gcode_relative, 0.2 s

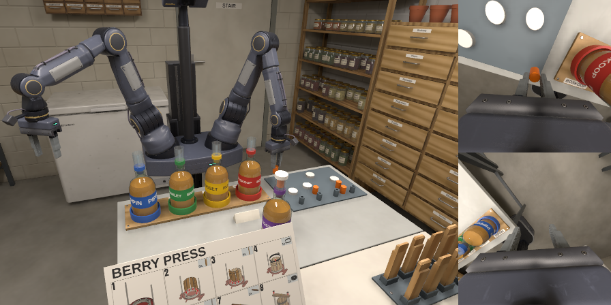R 280 -541 1032, 0 0 -100, -49 -87 0, 60. L 284 330 842, 0 0 -100, 24 -97 0, 23. Base. Camera 1269 -270 1447, -84 32 -43, 34 94 2

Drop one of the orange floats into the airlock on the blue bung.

T2 G91 G1 X1.2 Y-14.7 Z46.0 A0.0 B-0.2 C-2.2 S19.2
